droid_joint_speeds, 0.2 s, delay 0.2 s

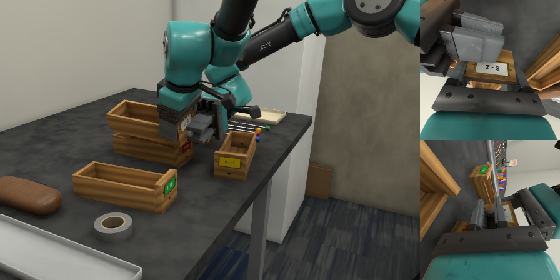R joints -10 70 57 58 75 -30, 703 93 877, -25 93 -26, -8 25 97, 18. L joints -12 48 94 -30 25 53, 740 116 894, 31 -18 -93, -27 93 -27, 70. Camera 164 651 1163, 62 -69 -36, -74 -68 3

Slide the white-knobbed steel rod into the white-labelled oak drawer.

[0.00, -0.04, 0.07, 0.01, -0.02, -0.03, 0.71, 0.00, 0.00, 0.00, 0.00, 0.00, 0.00, 0.36]
